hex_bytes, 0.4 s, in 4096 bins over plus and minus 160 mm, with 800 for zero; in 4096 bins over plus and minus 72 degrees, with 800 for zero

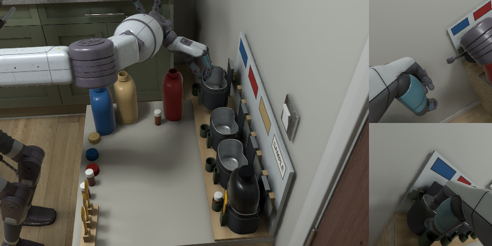R 83 946 1213, 34 93 -15, 85 -37 -38, 3, tips 22 44 153, 29 66 155, 5 68 154. L -129 818 1453, 15 99 2, -99 15 -7, 23, tips 21 -36 153, 29 -80 155, 5 -80 155. Base. Camera 1102, 1 70 71, 100 -1 0

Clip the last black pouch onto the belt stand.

83984C92982A7FB7DEFFF800800800800800800800800800800800800800800800CDD800800800800800800800800800800800800
